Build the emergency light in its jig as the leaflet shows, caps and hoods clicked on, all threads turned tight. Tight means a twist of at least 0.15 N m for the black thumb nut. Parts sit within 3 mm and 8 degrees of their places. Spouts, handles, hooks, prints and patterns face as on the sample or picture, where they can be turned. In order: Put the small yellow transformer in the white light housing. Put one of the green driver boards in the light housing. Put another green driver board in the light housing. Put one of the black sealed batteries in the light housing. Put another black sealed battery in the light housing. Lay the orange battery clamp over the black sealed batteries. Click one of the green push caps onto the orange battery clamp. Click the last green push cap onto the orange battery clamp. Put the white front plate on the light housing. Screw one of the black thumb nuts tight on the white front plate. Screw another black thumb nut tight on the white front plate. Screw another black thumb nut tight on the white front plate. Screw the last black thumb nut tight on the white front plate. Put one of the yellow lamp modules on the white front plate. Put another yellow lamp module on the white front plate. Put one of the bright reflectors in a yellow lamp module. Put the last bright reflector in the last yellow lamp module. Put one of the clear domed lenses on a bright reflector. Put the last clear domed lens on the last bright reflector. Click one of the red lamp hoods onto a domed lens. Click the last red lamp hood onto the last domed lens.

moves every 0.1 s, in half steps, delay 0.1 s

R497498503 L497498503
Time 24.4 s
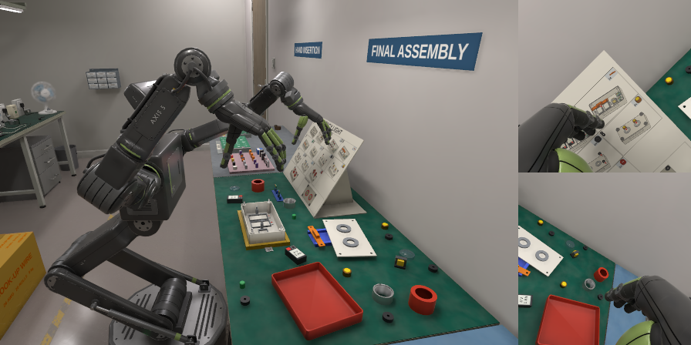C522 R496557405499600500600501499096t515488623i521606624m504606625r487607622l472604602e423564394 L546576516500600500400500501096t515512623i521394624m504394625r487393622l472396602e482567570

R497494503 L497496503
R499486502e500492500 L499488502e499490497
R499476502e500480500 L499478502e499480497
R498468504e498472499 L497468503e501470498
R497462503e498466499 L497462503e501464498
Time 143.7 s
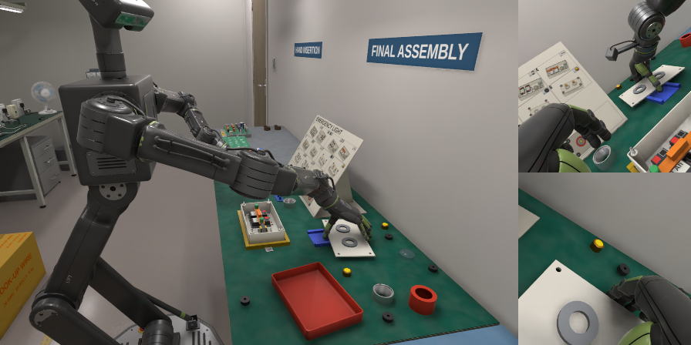C522 R567637459504600504600496502096t515483621i521608623m504607625r487607621l472598606e496561399 L492610509535591480409538516061t515491625i523415626m506416625r490460566l478461560e419555589

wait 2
Rt499506502
R499494497
R499480497
R498460499501498498500
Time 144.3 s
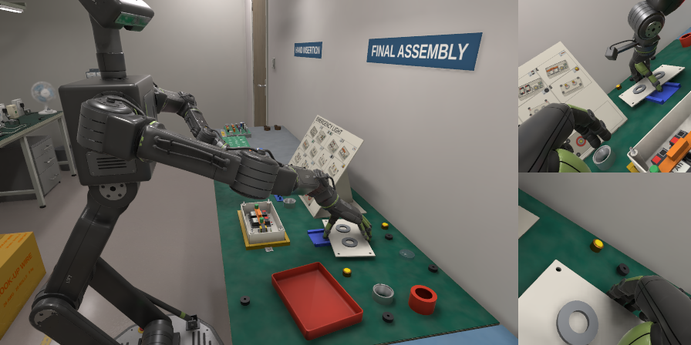C522 R567636459504600504600496502096t515484621i521608622m504606625r487607621l473598606e497561399 L492610509535591480409538516061t515491625i523415626m506416625r490460566l478461560e419555589

R491434501e511460481
R479420504500496500500
R454424511500494500500
R429440519500494500500
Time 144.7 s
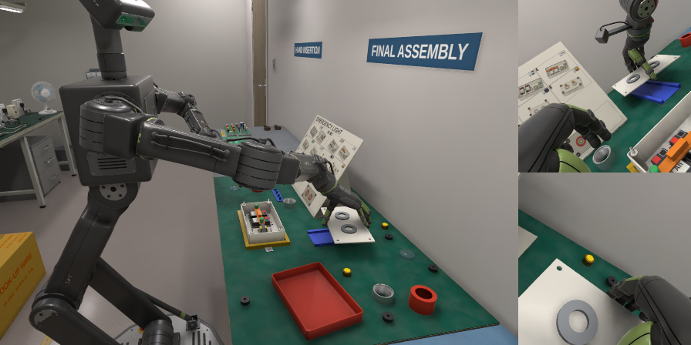C522 R562622460504600504600495505096t516484622i521608622m504607625r487607621l473598606e498552392 L492610509535591480409538516061t515491625i523415626m506416625r490460566l478461560e419555589

R411466525500494500500t497505501i500496502
R404488526500494500500e498496488
R401502527499494502500e499502497
R401504527499494502500e499508502
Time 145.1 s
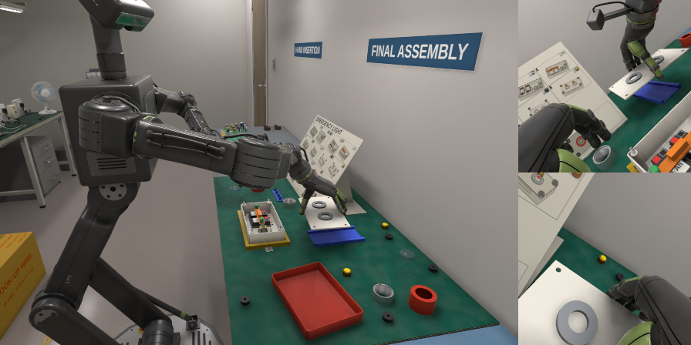C522 R542618466505600504599495509096t515484621i521609623m504607625r487607621l472598606e497551388 L492610509535591480409538516061t515491625i523415626m506416625r490460566l478461560e419555589

R399506528500494500500e499514508
R399506526500494500500e500516515
R401504527500494500500e500516520
R402506525499494502500e500522526
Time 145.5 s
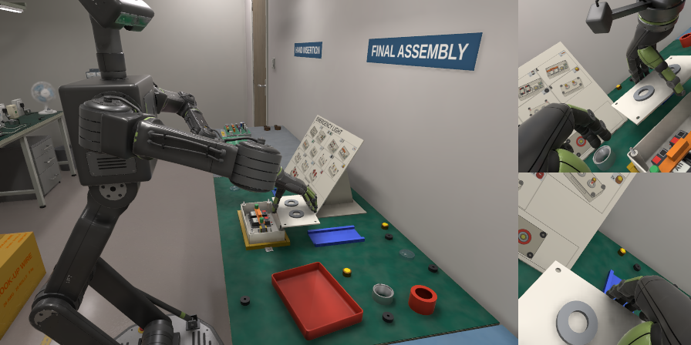C522 R521620471505600505599495513096t515484621i521608623m504607625r487607621l472598605e497554391 L492610509535591480409538516061t515491625i523415626m506416625r490460566l478461560e419555589

R406504527499494502500e501520529
R414508522499496502500e500520535
R431510518500496500500e498522530
R451512512e497520523
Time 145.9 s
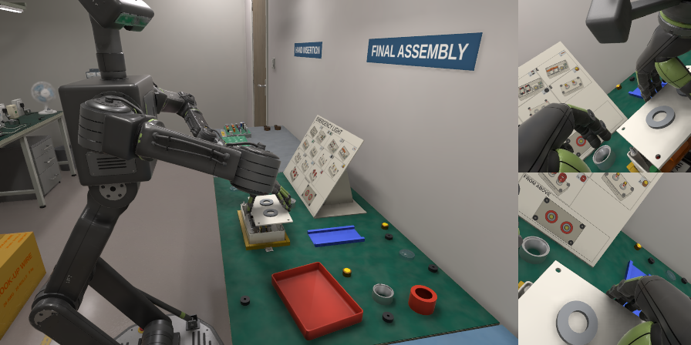C522 R503622477504600504598495517096t515484621i521608623m504607625r487607621l472598605e497559397 L492610509535591480409538516061t515491625i523415626m506416625r490460566l478461560e419555589

R473508506e499510513
Re500502504
hold
hold
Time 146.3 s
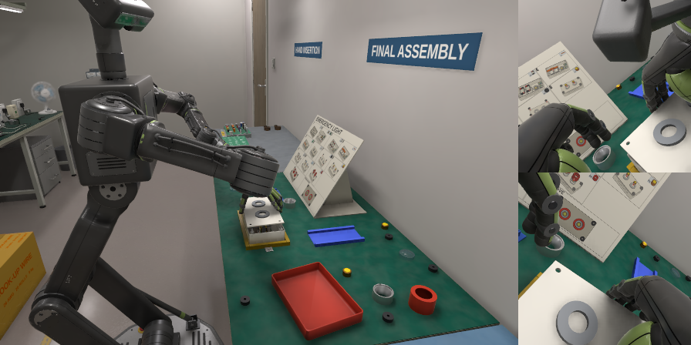C522 R500623478504600504598495517096t515484621i521608623m504607625r487607621l472599605e497560399 L492610509535591480409538516061t515491625i523415626m506416625r490460566l478461560e419555589

R501504498503496503500
R502512496504496506500
R502516496504498506500
R499516497503498503500
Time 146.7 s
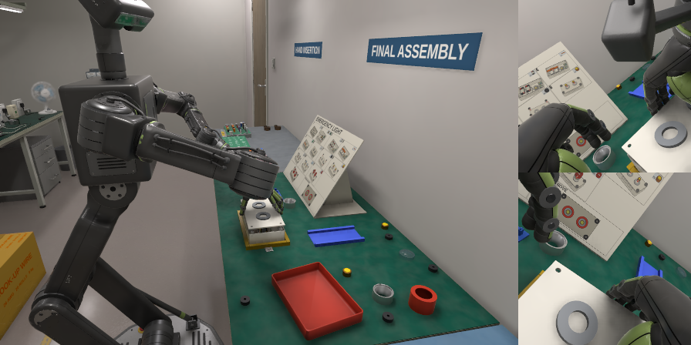C522 R500626477500600506598498519096t515484621i521608623m504607625r487607621l472599605e496561397 L492610509535591480409538516061t515491625i523415626m506416625r490460566l478461560e419555589

R498514499
R499510497
R498506499
hold
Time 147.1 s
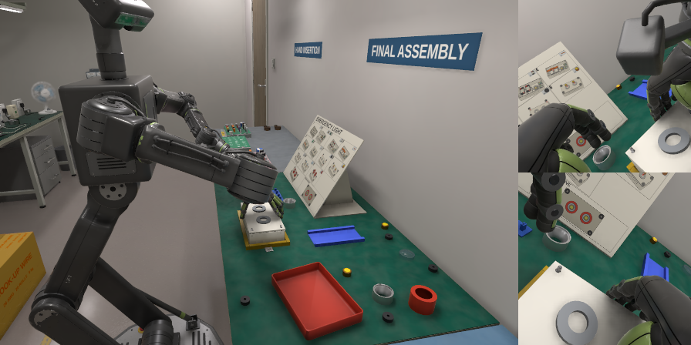C522 R500628478500600507598499520096t515484621i521608623m504607625r487607621l472599605e496563397 L492610509535591480409538516061t515491625i523415626m506416625r490460566l478461560e419555589

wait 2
Rt499502501i500498501m500498501r500498501l500501499
Rt500501500i500499500m500500501r500500501l500499500
R497498497t500499499i500502499m500502499r500502499l500502499
Rt500497498i500505497m500505497r500505498l499505497
R499496497t499494496i500508495m500508494r500506496l500509495
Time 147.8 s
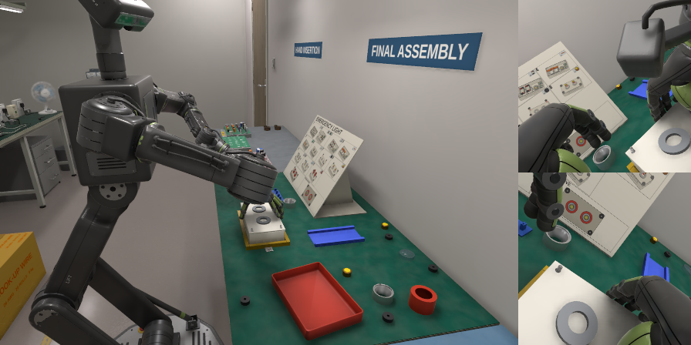C522 R500628478500600507598499520096t515482621i521610622m504609625r487609621l473597606e496563397 L492610509535591480409538516061t515491625i523415626m506416625r490460566l478461560e419555589

R499494497t500495497i500505497m500507495r500508495l500513492
R499480497t500498498r500505496l500511493e504486500
R498468499r500503498e507478503
R500474500t500501500l499505496
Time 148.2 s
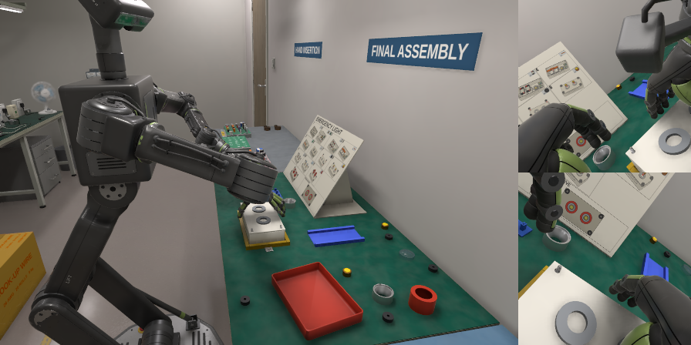C522 R500626477500600507598499520096t515477617i521616619m504616620r487616616l473610599e496560397 L492610509535591480409538516061t515491625i523415626m506416625r490460566l478461560e419555589

Rt501500500
R499498497
Rt500500501
Rt499500500
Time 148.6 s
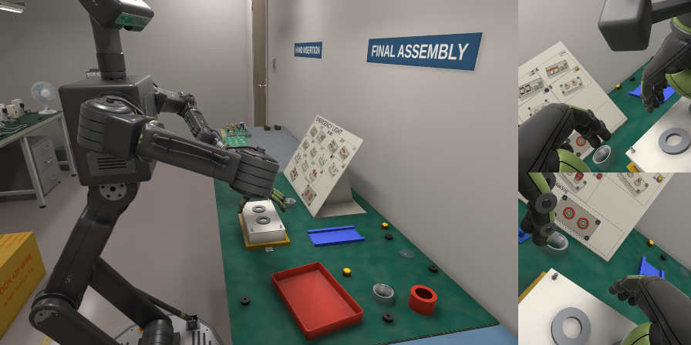C522 R500624478500600507598499520096t515478618i521616619m504616619r487617616l472614595e497560397 L492610509535591480409538516061t515491625i523415626m506416625r490460566l478461560e419555589

Rt499501501i500498501m500499501r500498501
Rt500504502i501496503m501497502r500481503l500491506
Rt500507504i502493505m502493504r501442492l503460511
Rt501510505i502492505m502492505r502428462l506432492
Rm501493504r502449451l507438462
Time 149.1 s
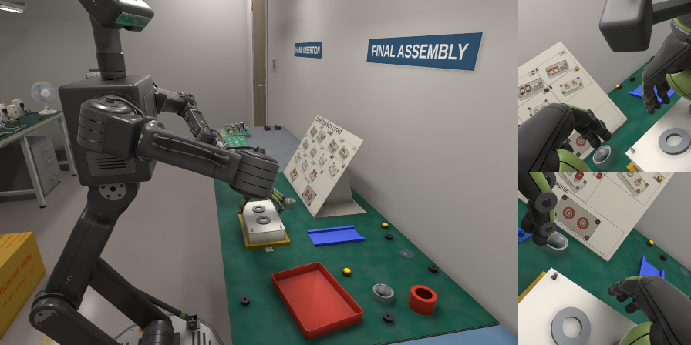C522 R500624478500600507598499520096t515482620i523611622m505612622r488575615l473587606e497560397 L492610509535591480409538516061t515491625i523415626m506416625r490460566l478461560e419555589

Rt500504502r502480463l508467457
Rr501497486l503493473
Rr501500497l500500492
R499494497t500505502i501494501m500494500r500500495l500501495 L498496499500502500500
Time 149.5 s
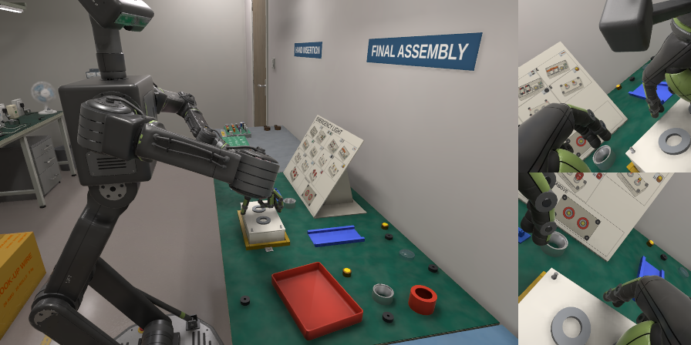C522 R500624478500600507598499520096t515488623i523604625m506606626r490540570l479538564e497560397 L492610509535591480409538516061t515491625i523415626m506416625r490460566l478461560e419555589

R497480492t500512502i501488501m500488500 L497488503504506502500
R497466481500498500500t500511501m500489500r500500497 L492480508508512501500
R493466456500496500500t500512500m500489500 L481478518512518503500
R489474430498496499500t500509500i500494499m501488500 L474480530513524506500
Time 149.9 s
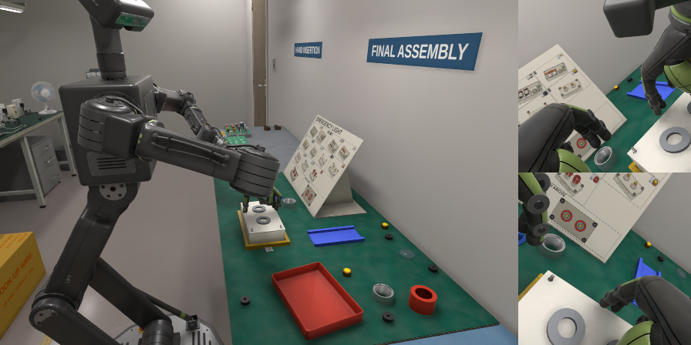C522 R500619475500600507598499521079t515499625i524592626m506595626r490540566l479539560e497557391 L491608511533593481410537524061t515491625i523415626m506416625r490460566l478461560e416550590

R489488410498496499500t500510500i500491500m501488500e483476414 L469482537515528506500
R488500401497496501500t500511500i500491500m500488500e474476404 L466484540517530507500
R486506402497496501500t500510500i500490500m500488500e465480404 L467488540515530506500
R486506407498496499500t500509500i500490500m500495500 L470490539514528508500
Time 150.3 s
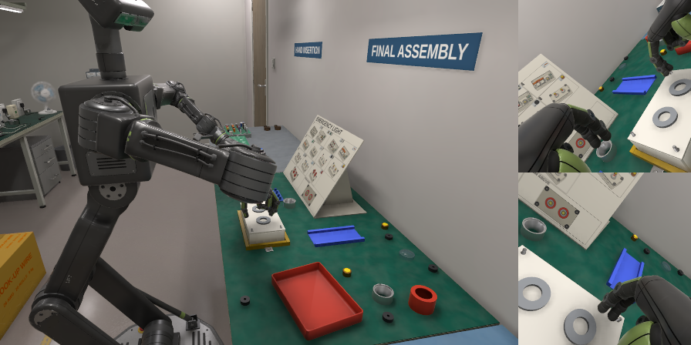C522 R497618456500600505597499524054t515512625i524583626m506580626r490540566l479539560e491552372 L484605519525596486416529546061t515491625i523415626m506416625r490460566l478461560e403541593

R488506412498494499500t500508500i500495500m500494500 L471490537512526507500
R490508413497496501500t500503500i500495500 L470492535512528507500
R492508412497496501500t500499500m500499500 L469492537511528509500
R499508406497496501500t500504499i499494499m500497499r500500499e422472414 L466492540511530509500
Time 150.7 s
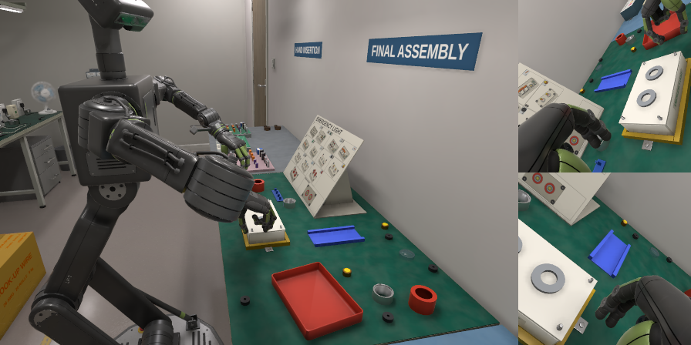C522 R495619437499600504596499527039t515520625i524574626m506573626r490540566l479539560e478549352 L477603528517598490425519563061t515491625i523415626m506416625r490460566l478461560e394538593

R500508400497496501500t500502500i500499500m500499500r499500500e408468415 L463490541511534509500
R496508398498494499500e397468421 L465490541510534511500
R486510400498494499500i500501500m500501500 L465492541510532511500
R478508404498496499500 L468494539509530510500
